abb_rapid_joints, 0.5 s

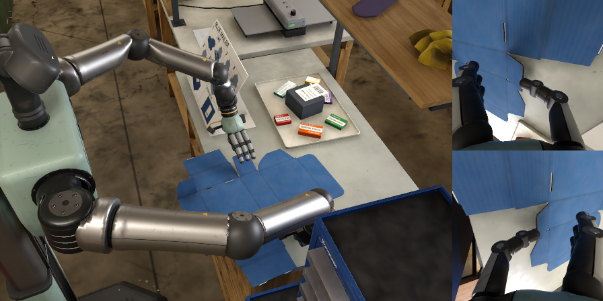R joints 87 31 -116 56 -52 35 32, 657 -224 47, -1 43 -90, -3 90 43, 56, tips 0 11 134, 23 84 142, 0 84 142, -23 84 142. L joints 86 33 -111 67 -50 25 43, 640 176 47, 2 -43 -90, -4 90 -43, 63, tips 0 -4 136, 23 -84 142, 0 -85 141, -23 -84 141. Torso joints 814. Base. Camera 157 -859 1225, 27 64 -72, 92 -40 -1
T_ROB_R: MoveAbsJ [86.9,31.0,-115.5,55.9,-51.8,34.8,32.0], vmax, fine, tool0;
T_ROB_R: g_MoveTo 55.8;
T_ROB_R: Set_thumb [0.0,10.9,134.5];
T_ROB_R: Set_index [23.0,84.4,141.9];
T_ROB_R: Set_middle [0.0,84.4,141.8];
T_ROB_R: Set_ring [-23.0,84.4,141.8];
T_ROB_L: MoveAbsJ [86.1,33.2,-111.0,67.3,-49.9,24.9,43.3], vmax, fine, tool0;
T_ROB_L: g_MoveTo 62.6;
T_ROB_L: Set_thumb [0.0,-4.3,136.3];
T_ROB_L: Set_index [23.0,-84.4,141.7];
T_ROB_L: Set_middle [0.0,-84.6,141.3];
T_ROB_L: Set_ring [-23.0,-84.5,141.3];
Set_torso [814.4];
Set_base [0.0,0.0,0.0];

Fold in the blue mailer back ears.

T_ROB_R: MoveAbsJ [86.5,30.6,-115.3,56.6,-51.6,33.9,32.5], vmax, fine, tool0;
T_ROB_R: g_MoveTo 71.9;
T_ROB_R: Set_thumb [0.0,-3.3,136.6];
T_ROB_R: Set_index [23.0,84.6,141.7];
T_ROB_R: Set_middle [0.0,84.6,141.7];
T_ROB_R: Set_ring [-23.0,84.6,141.7];
T_ROB_L: MoveAbsJ [85.8,32.8,-110.9,67.8,-49.7,24.4,43.8], vmax, fine, tool0;
T_ROB_L: g_MoveTo 59.2;
T_ROB_L: Set_thumb [0.0,-9.6,130.4];
T_ROB_L: Set_index [23.0,-85.1,141.0];
T_ROB_L: Set_middle [0.0,-85.1,140.9];
T_ROB_L: Set_ring [-23.0,-84.6,141.0];
Set_base [-0.1,0.1,0.0];
